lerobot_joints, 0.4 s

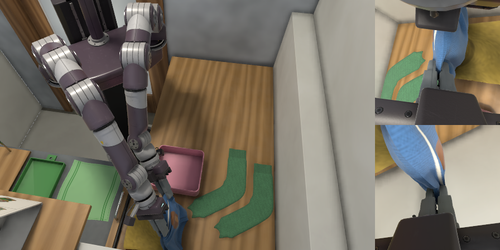R joints -6 69 10 58 -32 4 -99, 722 -128 1012, 63 3 -77, 53 72 46, 8. L joints -32 55 33 60 69 -27 -92, 619 -54 1010, 74 3 -67, -49 -65 -58, 7. Torso joints 886. Base. Camera 952 -160 1957, -48 28 -83, 51 86 -1
{"right_j1.pos": -6.1, "right_j2.pos": 69.2, "right_j3.pos": 10.0, "right_j4.pos": 57.9, "right_j5.pos": -32.1, "right_j6.pos": 4.1, "right_j7.pos": -98.9, "right_grip.pos": 8, "left_j1.pos": -32.5, "left_j2.pos": 54.8, "left_j3.pos": 33.3, "left_j4.pos": 59.8, "left_j5.pos": 68.7, "left_j6.pos": -27.1, "left_j7.pos": -92.4, "left_grip.pos": 8, "t1.pos": 886.2, "forward.pos": 0.0, "left.pos": 0.0, "turn_left.pos": 0.0}

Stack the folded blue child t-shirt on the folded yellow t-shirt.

{"right_j1.pos": -4.7, "right_j2.pos": 69.1, "right_j3.pos": 15.4, "right_j4.pos": 54.8, "right_j5.pos": -51.8, "right_j6.pos": 4.2, "right_j7.pos": -81.4, "right_grip.pos": 5, "left_j1.pos": -35.5, "left_j2.pos": 57.8, "left_j3.pos": 37.1, "left_j4.pos": 53.1, "left_j5.pos": 71.0, "left_j6.pos": -28.4, "left_j7.pos": -91.9, "left_grip.pos": 5, "t1.pos": 890.5, "forward.pos": 0.0, "left.pos": 0.0, "turn_left.pos": 0.0}
